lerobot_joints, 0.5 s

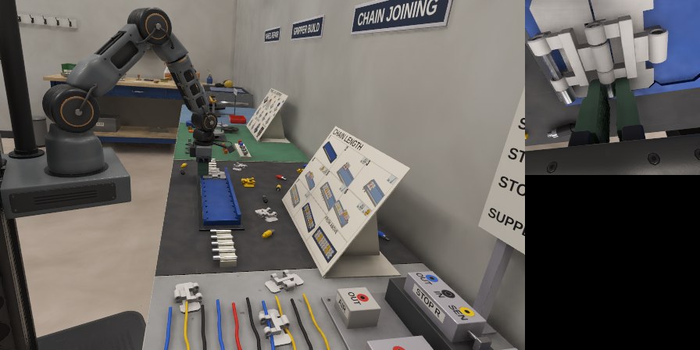R joints -10 38 114 0 28 31, 466 74 41, 0 0 -100, -35 -94 0, 10. Torso joints 581. Base. Camera 7 -1018 456, 52 79 -33, 85 -52 8
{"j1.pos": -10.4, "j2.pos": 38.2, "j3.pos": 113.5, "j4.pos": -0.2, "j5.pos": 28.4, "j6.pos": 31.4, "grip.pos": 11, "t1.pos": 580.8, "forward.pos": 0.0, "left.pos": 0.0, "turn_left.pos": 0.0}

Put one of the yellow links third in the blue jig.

{"j1.pos": -10.6, "j2.pos": 37.1, "j3.pos": 114.1, "j4.pos": -0.3, "j5.pos": 28.9, "j6.pos": 31.6, "grip.pos": 24, "t1.pos": 580.9, "forward.pos": 0.0, "left.pos": 0.0, "turn_left.pos": 0.0}
